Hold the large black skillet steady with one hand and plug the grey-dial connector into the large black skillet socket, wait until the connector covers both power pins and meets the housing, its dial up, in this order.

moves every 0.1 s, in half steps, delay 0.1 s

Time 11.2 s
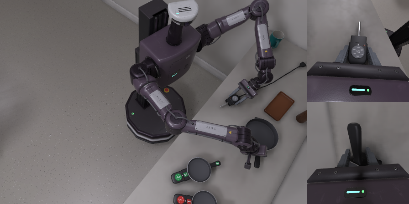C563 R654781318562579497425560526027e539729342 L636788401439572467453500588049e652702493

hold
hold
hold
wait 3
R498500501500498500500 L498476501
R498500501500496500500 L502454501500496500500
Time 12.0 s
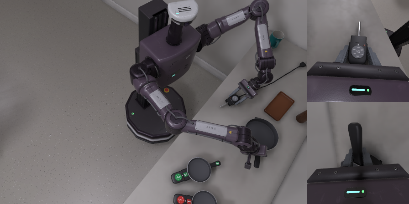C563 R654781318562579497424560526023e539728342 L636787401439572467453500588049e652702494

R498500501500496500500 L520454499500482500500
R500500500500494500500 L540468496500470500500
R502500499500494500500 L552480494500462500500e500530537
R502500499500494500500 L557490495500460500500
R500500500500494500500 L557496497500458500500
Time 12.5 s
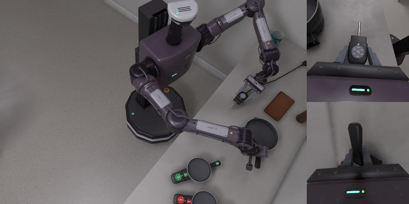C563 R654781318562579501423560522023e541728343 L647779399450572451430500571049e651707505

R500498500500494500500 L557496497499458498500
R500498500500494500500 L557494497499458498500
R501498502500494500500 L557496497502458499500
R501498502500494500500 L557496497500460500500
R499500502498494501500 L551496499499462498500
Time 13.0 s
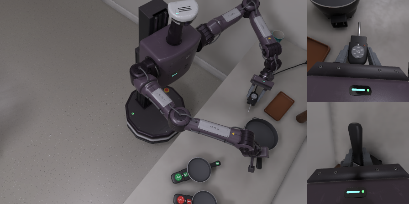C563 R655781317562579504422560519023e543727345 L664779398473572436408499538049e649716513

R498500501 L540496502499470498500
R498500501500496500500 L525496502500480500500
L513496501500490500500
hold
hold
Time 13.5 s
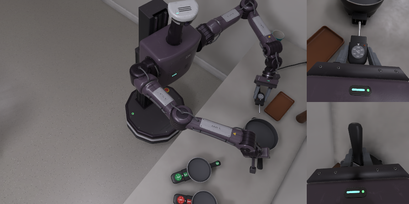C563 R656781317562578505422560517023e545727346 L671778398484572432402500522049e649719514

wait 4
L495498503
hold
hold
hold
L497516490
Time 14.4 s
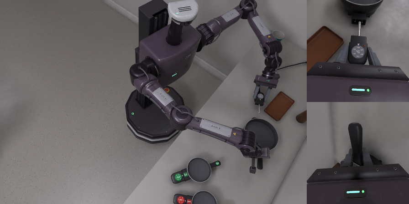C563 R656781317562578505422560517023e545727346 L671778398484572432403500522049e649720515

L496532478
L495532472
L492524469
L489512468
L489502468
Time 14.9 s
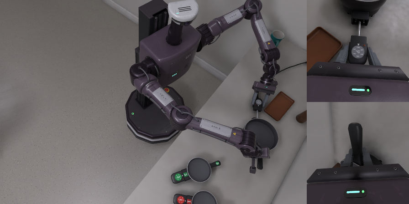C563 R656781317562578505422560517023e545727346 L669786390484572432403499522049e652713506

L492498471
L493496473
L491496475500502500500
R495500503 L491498475
R495500505 L492498477
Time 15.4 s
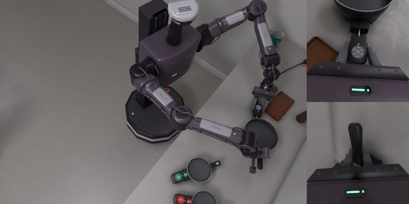C563 R656781317562578505422560517023e544727346 L668786382483572433403499523049e654708497

R496500507 L493496481
R498500515 L492496477
R499500521 L491496473
R502502524 L491496473
R504502530 L489496468
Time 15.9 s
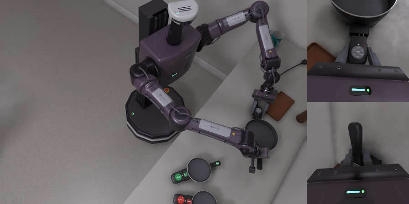C563 R655781317562578503422560518022e543727345 L667786378484573434403499523050e654706493

R504502530 L488494464
R505502526 L489496466
L489496466
L489496468
R502502522 L489496474
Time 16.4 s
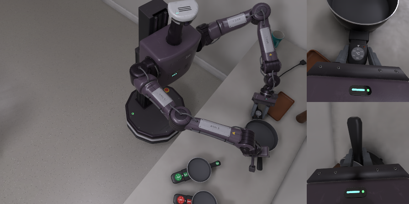C563 R656781318562579504422560518022e543727345 L666786373484573434403499523049e655705487

hold
hold
hold
R502502524 L492496486
R503502526
R503502526 L493496483
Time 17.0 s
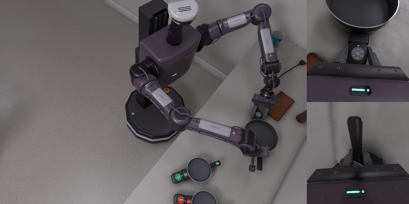C563 R656781318562579504422560518022e543727345 L665786372484573434403499523049e655705486

R503502528 L493496481
hold
hold
hold
R504504524 L493494489
R503504518 L494496493
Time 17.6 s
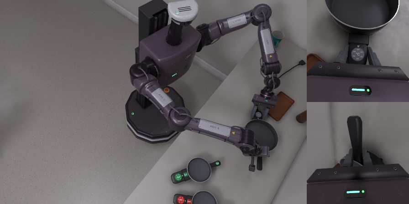C563 R656781318562579503422560518022e543727345 L665786371484573434403499523049e655705486

R499502513 L495496495
R498502509 L496496499496500499500
R497502503 L497496503
R496502499 L499496504
R495502497500498500500 L500496506
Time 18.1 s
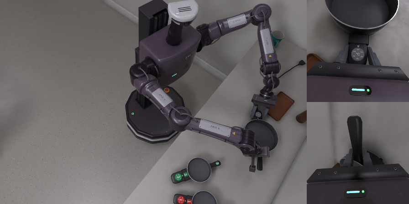C563 R656781318562578505422560517022e544727346 L665786371484572433403500522049e655705487

hold
hold
R496502501 L501498504
R497502503500500500528 L500498500500500500519
hold
hold
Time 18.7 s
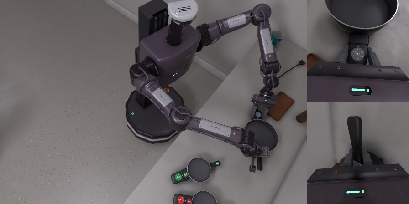C563 R656781318562578504422560517022e544727346 L665786371484572433403500523049e655705487

hold
hold
hold
R493494504 L497496505
R484478502 L498482515e499506513
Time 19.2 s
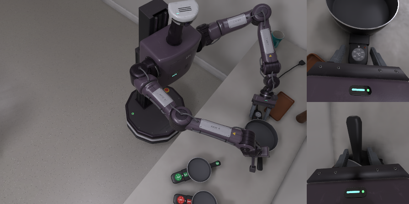C563 R656781319562578505422560517050e544728345 L665786371484572432403500522068e655705487

R473462499 L500466525
R464448497 L505450534
R458438499 L507440542
R456428497 L508430545
R456422497e473458493 L506426546
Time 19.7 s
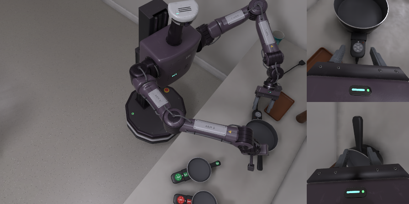C563 R647766318562578505422561517050e534722340 L667772381484572432403500522068e651705500

R458422499 L507426544
R460428498 L506430540
R468444498 L504446530
R479462499 L503464520
R490482501 L503482510
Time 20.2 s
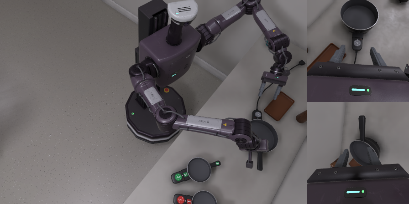C563 R638749317562578505422561517050e527713339 L669756390484572432403500522068e647705509

L499494504
hold
hold
hold
hold
